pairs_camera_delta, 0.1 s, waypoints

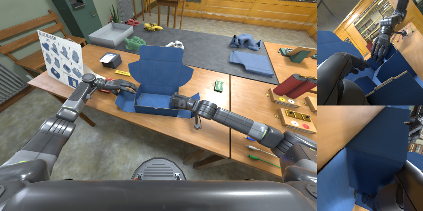R 112 -35 652, 5 -34 94, -100 -2 5, 0, tips 16 38 124, 20 51 126, 5 50 124, -12 49 122, -28 48 109. L -180 -61 638, 66 48 57, -74 32 59, 96, tips 15 13 123, 20 -104 125, 4 -107 125, -13 -106 122, -28 -103 103. Base. Head 0 53. Camera 549, 0 -57 -82

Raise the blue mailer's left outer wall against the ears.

R: position x=+2 y=+1 z=+4 rotation rx=+0.8 ry=-0.1 rz=+0.2 thumb thumb_x=+6 thumb_y=+29 thumb_z=-13 index index_x=+0 index_y=-17 index_z=-8 middle middle_x=-1 middle_y=-5 middle_z=-3 ring ring_x=+1 ring_y=-6 ring_z=-3 little little_x=+1 little_y=-1 little_z=+0 | L: position x=+6 y=-9 z=-15 rotation rx=-0.1 ry=-0.5 rz=-0.2 thumb thumb_x=+0 thumb_y=-2 thumb_z=+0 index index_x=+0 index_y=-2 index_z=+0 middle middle_x=-1 middle_y=+0 middle_z=+0 ring ring_x=+0 ring_y=+0 ring_z=+0 little little_x=+0 little_y=-1 little_z=-1 | base forward=+0 left=+0 turn_left=+0.0 | head pan=+0.2 tilt=-0.1
